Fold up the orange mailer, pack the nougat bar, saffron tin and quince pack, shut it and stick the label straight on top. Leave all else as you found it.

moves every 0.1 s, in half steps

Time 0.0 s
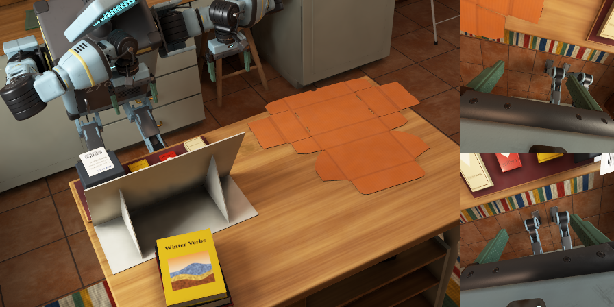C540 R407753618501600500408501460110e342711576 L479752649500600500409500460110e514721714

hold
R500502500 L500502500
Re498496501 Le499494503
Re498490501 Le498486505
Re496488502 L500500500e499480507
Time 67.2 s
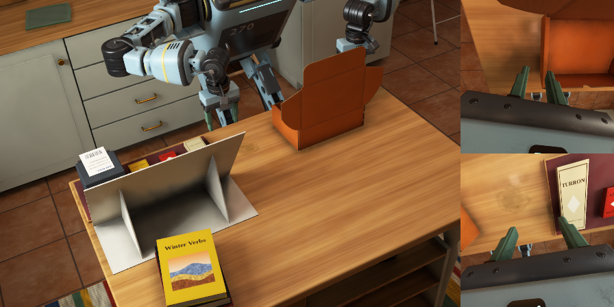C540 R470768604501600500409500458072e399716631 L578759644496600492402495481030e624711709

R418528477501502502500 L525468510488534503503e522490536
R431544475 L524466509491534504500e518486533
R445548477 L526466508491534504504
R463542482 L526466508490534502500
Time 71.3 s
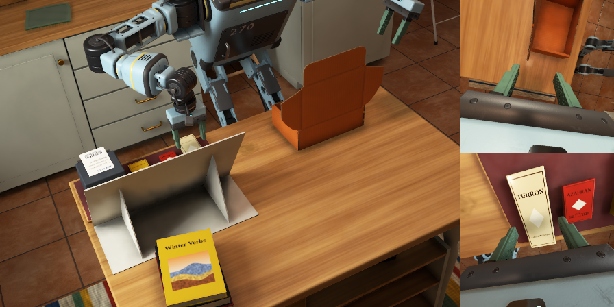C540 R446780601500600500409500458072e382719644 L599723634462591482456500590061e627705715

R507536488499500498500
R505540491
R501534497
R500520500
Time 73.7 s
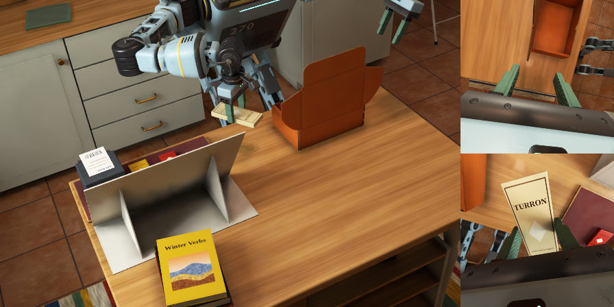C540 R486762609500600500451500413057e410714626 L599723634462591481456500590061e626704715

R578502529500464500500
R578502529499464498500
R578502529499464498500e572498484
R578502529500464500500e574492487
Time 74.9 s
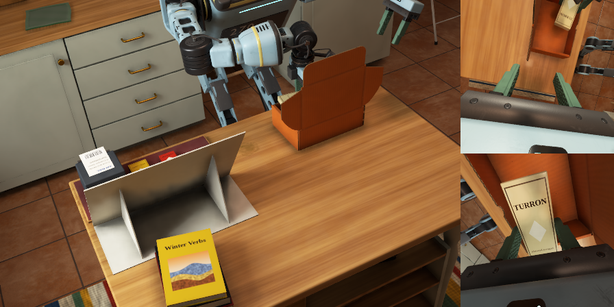C540 R538764628500600500533500406057e460714622 L599723634462591482456500590061e626705714

R557502522499476498500e552498515
R532502511499486498500
R508498503
hold
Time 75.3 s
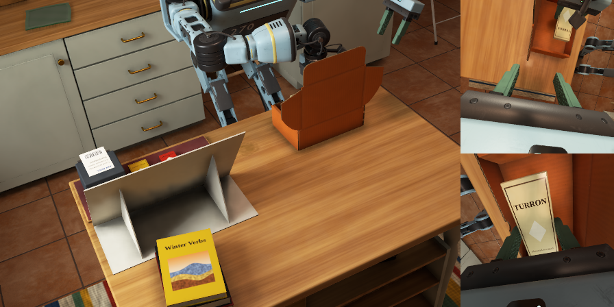C540 R545765631501600499544499410057e468714624 L599723634462591482456500590061e626705714

hold
R500518500
R500540500
R500558500
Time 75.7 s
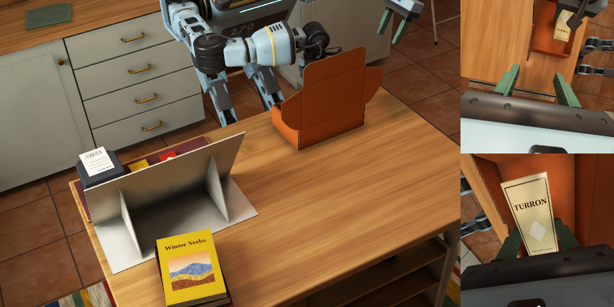C540 R545769631501600499544499410057e468716624 L599723634462591481456500590061e626705714

R500566500
R500564500
R502556499
R500544500e504518503
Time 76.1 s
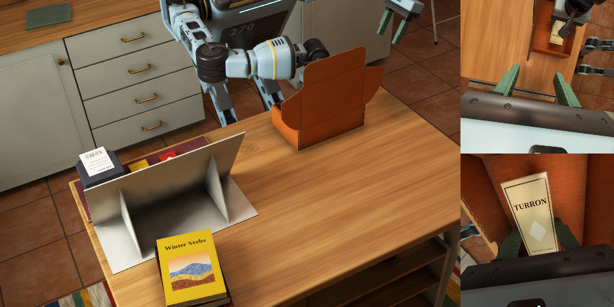C540 R545783631501600500544499410057e468724624 L599723634462591482456500590061e626705714

R500532500e501510502
R500524500
R498520501
R500510500
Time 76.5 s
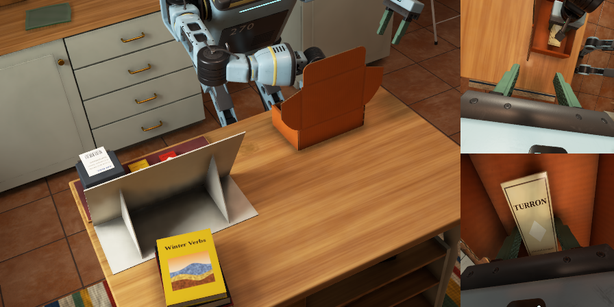C540 R545789631501600500544499410057e468727624 L599723634462591482456500590061e626705715

hold
R500500500
hold
R500500500501500502515
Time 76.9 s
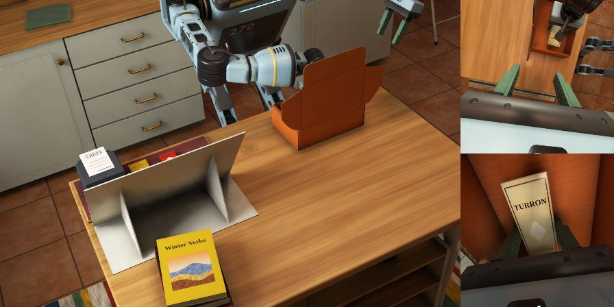C540 R545790631501600500544499410059e468727625 L599723634462591482456500590061e627705715

hold
hold
hold
R500494500
R500468500
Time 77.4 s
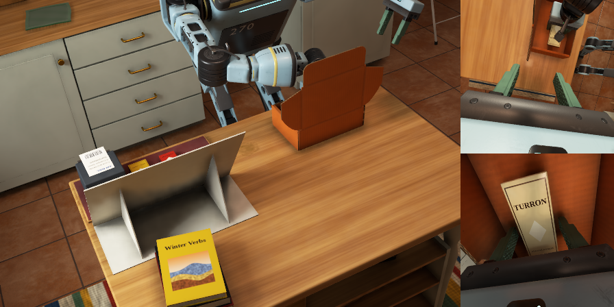C540 R545789631500600500544500410072e468727625 L599723634462591482456500590061e627705715

R500438500
R500414500
R492404497500502500500e488446494
R465422488500514500500
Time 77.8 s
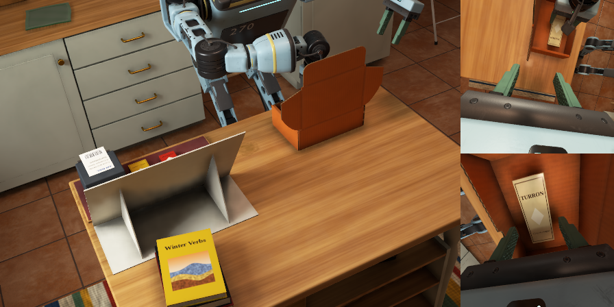C540 R545772631500600500544500410072e467718624 L599723634462591482456500590061e627705715

R439450478500526500500
R422476471502534499500
R418488468500536500500
R417496469501536502500e418492490
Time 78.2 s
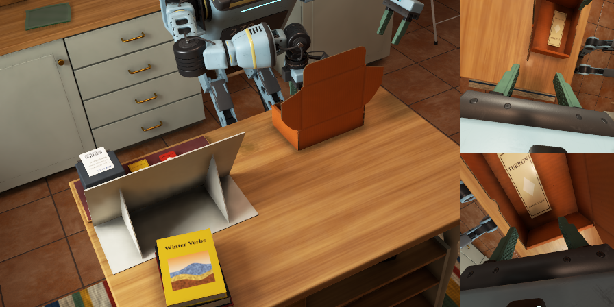C540 R529764625501600499521499402072e451715620 L599723634462591482456500590061e627705715

R417496469501536502497
R415496470500538500500
R415498470500536500500
R415498470501536502500
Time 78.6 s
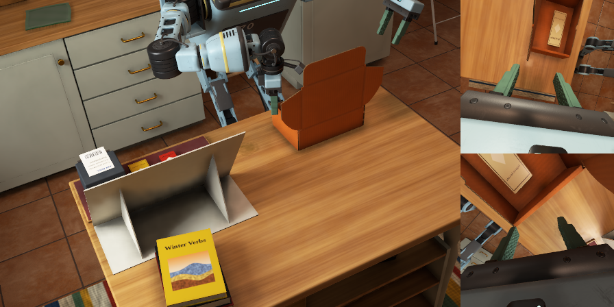C540 R510764618501600499493500400069e432714620 L599723634462591482456500590061e627704715

R416500471501536502500
R416504473500536500500e417502517
R416506471500538500500e424498521
R416508473500538500500
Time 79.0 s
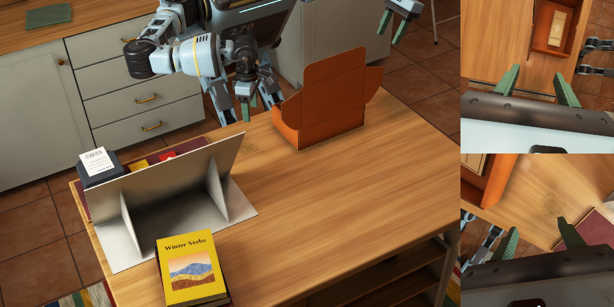C540 R492764612501600500465500406069e415715624 L599723634462591482456500590061e627705715

R415510474500536500500
R415512474501536502500
R416512476501536502500
R416512476500536500500
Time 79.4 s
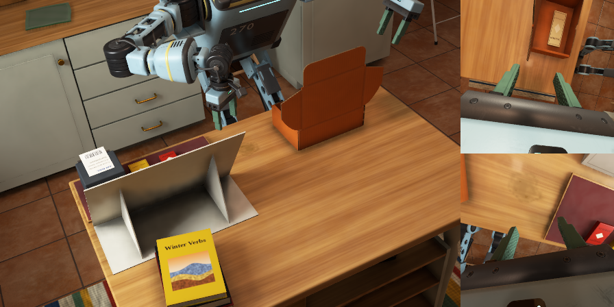C540 R473767606500600500440500420069e399716631 L599723634462591481456500590061e627705715

R415512474500536500497
R415512474500536500500e447498538
R415512474500536500500e450494539
R414514472500536500500 Le501494506
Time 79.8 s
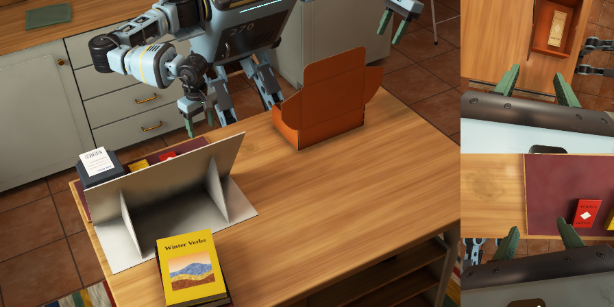C540 R454769601501600500421500439066e386716640 L599723634462591481456500590061e626705714

R411518471500536500500
R413528470501528502500
R421538469501518502500
R441536473500508500500
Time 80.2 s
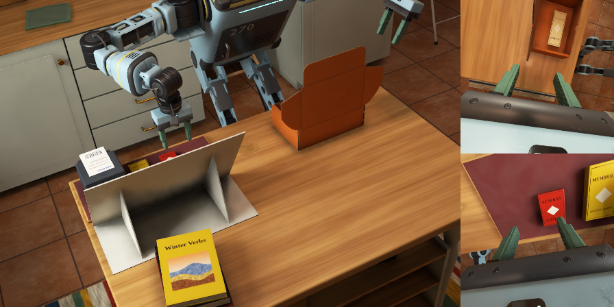C540 R435776594500600500410500457066e378718648 L599723634462591481456500590061e627704715

R457530480
R477516489
R494504496
hold
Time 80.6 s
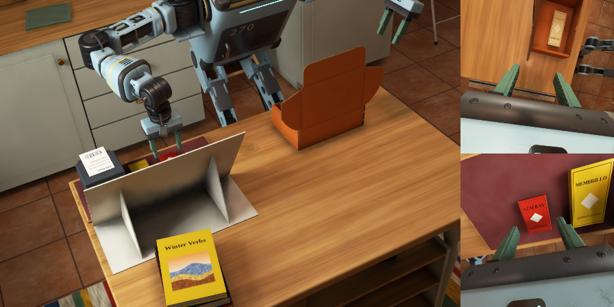C540 R429780591501600500409501458066e377719649 L599723634462591481456500590061e627704715

hold
R504520494
R507538488
R505542491
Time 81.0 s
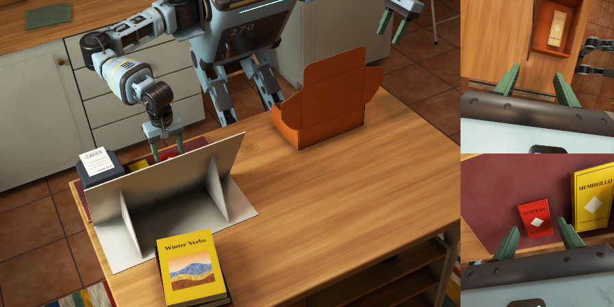C540 R429784590500600500409500458066e378720648 L599723634462591481456500590061e627704715

R503532496
R500518500
hold
hold
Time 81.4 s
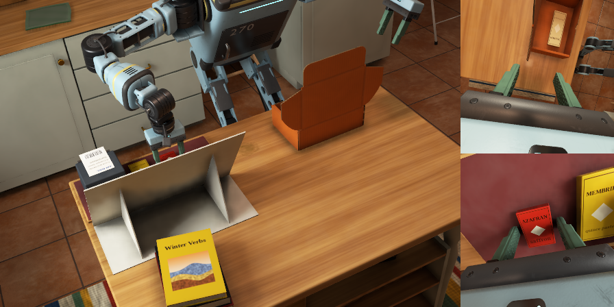C540 R430788590500600500409500458066e379721647 L599723634462591481456500590061e627704715

R500500500498500501460
R500500500498500501460
R500500500500500500460
R500500500502500499460
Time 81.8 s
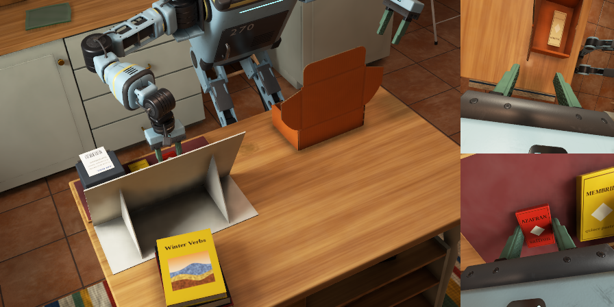C540 R430788590500600500409500458049e379721648 L599723634462591481456500590061e627704715

R500496500500500500490
R503478501500500500490
R508454503500500500490
R523436507
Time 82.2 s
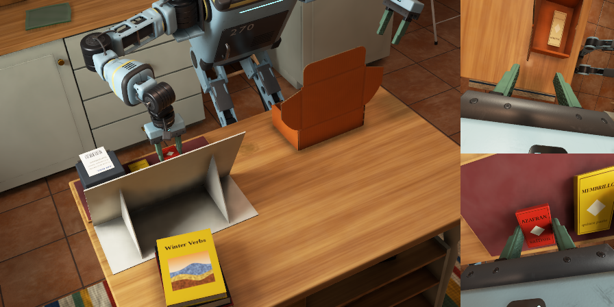C540 R431781590500600500409500458049e379720648 L599723634462591482456500590061e627704715

R543430511
R563436512e527482472
R580448515e537484465
R588456518e546488458
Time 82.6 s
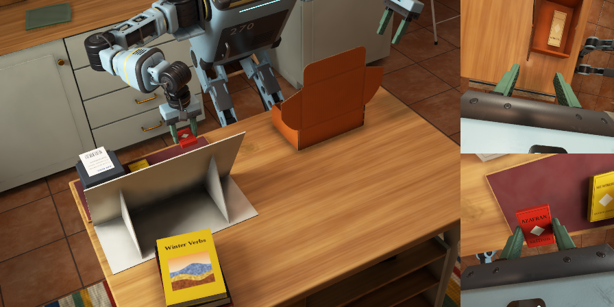C540 R446768593500600500409500458049e384717642 L599723634462591482456500590061e627703715

R591466523e547488460
R592472527
R593480529
R593490533500498500500
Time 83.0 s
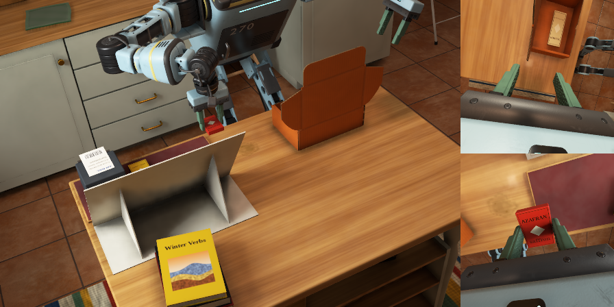C540 R467763599500600500409500458049e395715633 L599723634462591482456500590061e627703715

R594496535
R595500537e568494466
R594504540e571494468
R594504540e575496471
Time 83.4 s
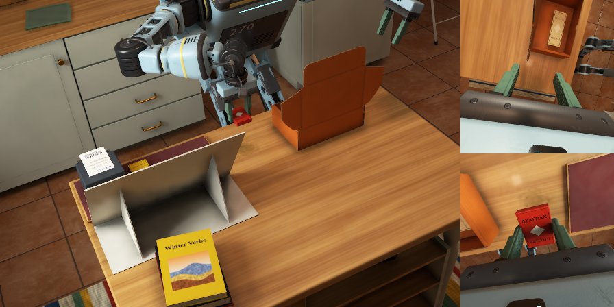C540 R488763608500600500410500457049e410714626 L599723634462591482456500590061e627704715

R591504539e581496475
R593502538
R593502538500498500500
R594504540
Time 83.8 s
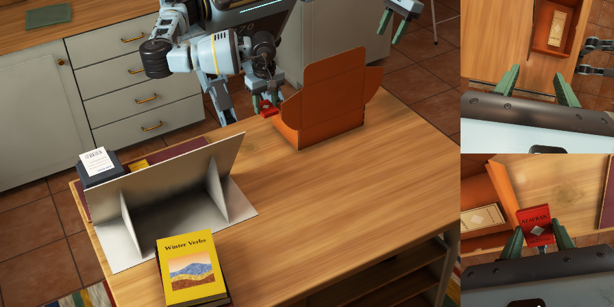C540 R509763616499600500410500457049e429714620 L599723634462591482456500590061e627703715

R594504540
R591504539e593494500
R593504538e591492505
R593502538
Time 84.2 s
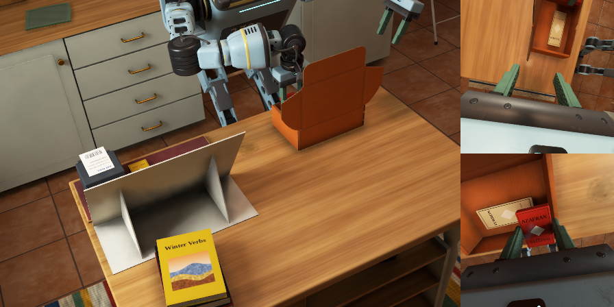C540 R530765625499600500410500457049e450713620 L599723634462591482456500590061e627703715

R594504540
R591502539
R586502537499498498500
R574502529e570496527
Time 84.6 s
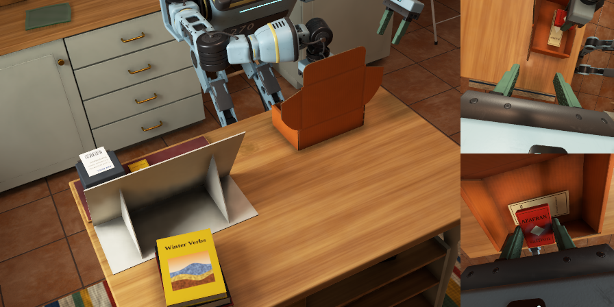C540 R549765633500600500410500456049e470714625 L599723634462591482456500590061e627703715

R555502523
R528500513
R509500505
hold
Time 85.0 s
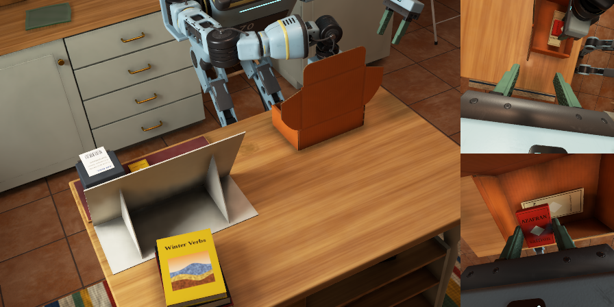C540 R555765635500600500410500456049e477713628 L599723634462591482456500590061e627703715

hold
R499524498
R499548498
R500564500
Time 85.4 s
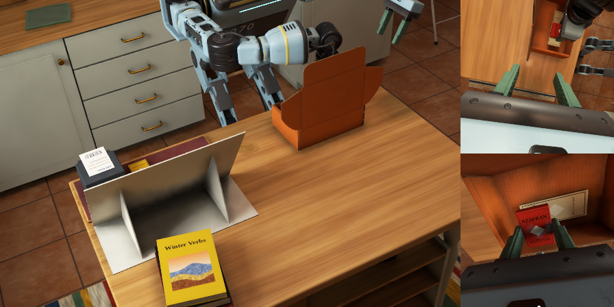C540 R555772635500600500410500456049e477717628 L599723634462591482456500590061e627703715

R500566500
R500556500e498524501
R500542500
R500530500
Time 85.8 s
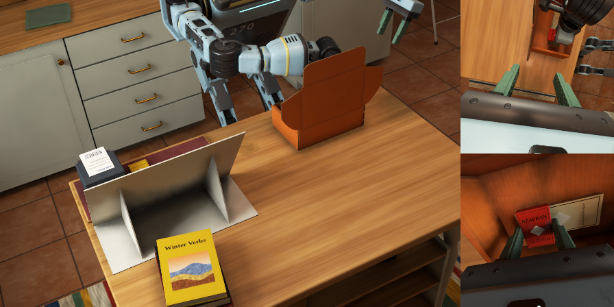C540 R555784635500600500410500456049e477722628 L599723634462591481456500590061e627703715

R498526501
R500514500
R500504500
hold
hold
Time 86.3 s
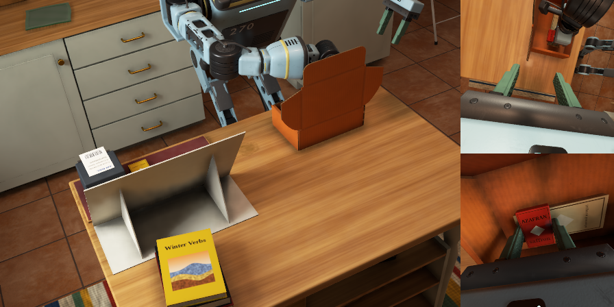C540 R555786635500600500410500456049e477724628 L599723634462591481456500590061e627703715

R500504500500500500515
hold
hold
hold
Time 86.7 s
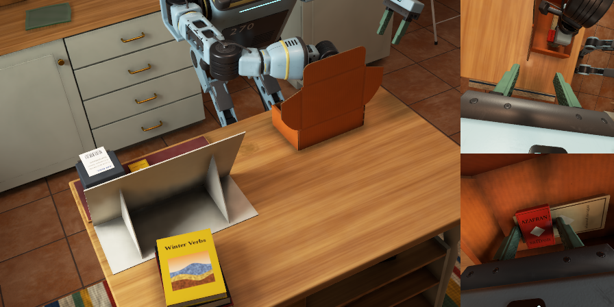C540 R555786635500600500410500456064e477725628 L599723634462591482456500590061e627703715

R500482500
R500452500
R496426497
R489410496e490448494
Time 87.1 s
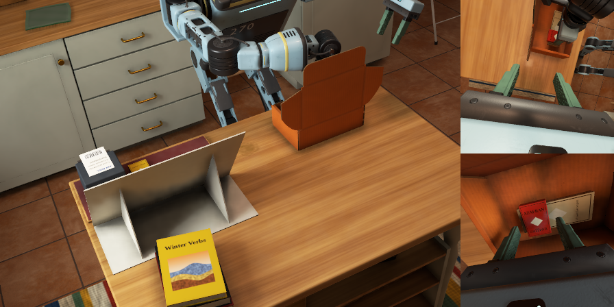C540 R554774635501600500410500456064e477720627 L599723634462591481456500590061e627703715

R465422488
R433456474
R407482462501500502503
R402492460
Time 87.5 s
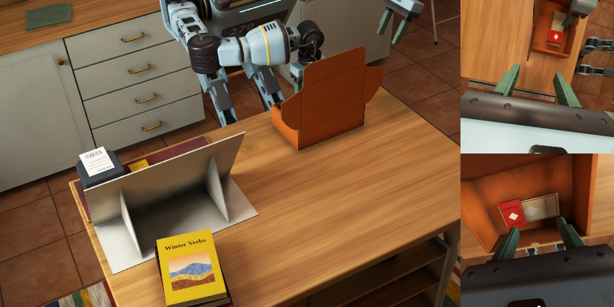C540 R538765629500600500410500456067e463714623 L599723634462591481456500590061e627703715

R402496462e402494480
R402496462
R401494463
R400496461
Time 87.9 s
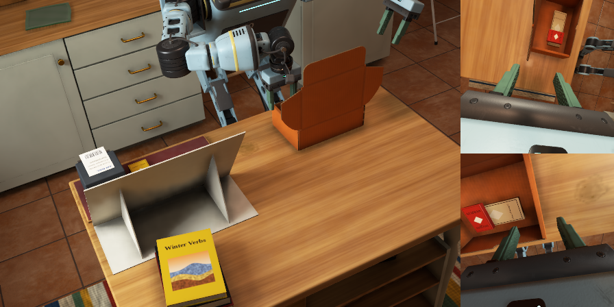C540 R516764620500600500410500456067e441714620 L599723634462591481456500590061e627703715

R402498460
R402500462e404496512
R402502462500502500503
R402504462
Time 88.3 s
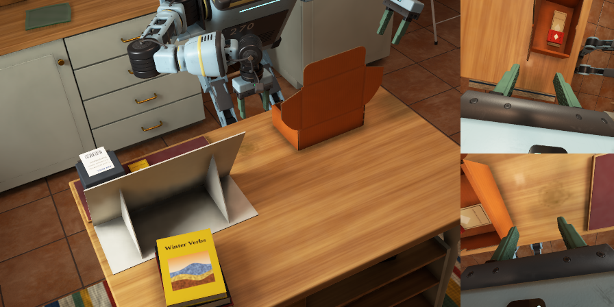C540 R494764612501600499410500456070e420714622 L599723634462591481456500590061e627703715

R401506463501500502500
R401508465
R403510464
R403510464e429500538
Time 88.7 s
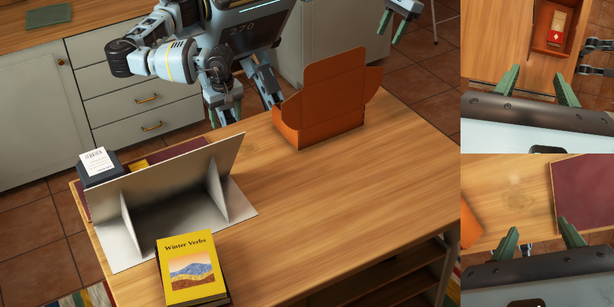C540 R472766604500600500410500456070e402716630 L599723634462591481456500590061e627703715

R401510463
R401510463
R401512463500500500503
R402510462
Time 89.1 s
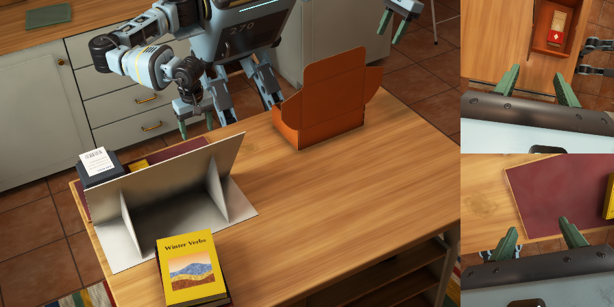C540 R450768596500600500410500456073e388717639 L599723634462591482456500590061e627703715

R403510464
R403510464500502500500
R403510464
R403512464
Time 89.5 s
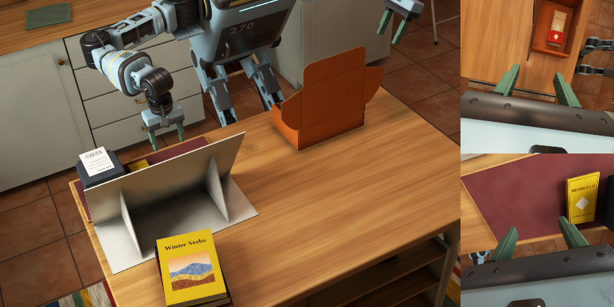C540 R428771588500600500410500457073e379717647 L599723634462591481456500590061e627703715

R407520462
R414530463
R430534469
R449530476
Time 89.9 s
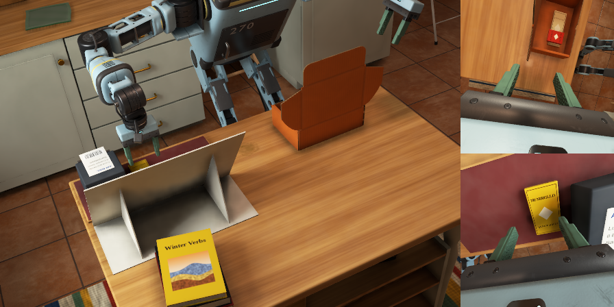C540 R411777581500600500410500457073e377718650 L599723634462591481456500590061e627703715

R470522483
R488510493
hold
hold
hold
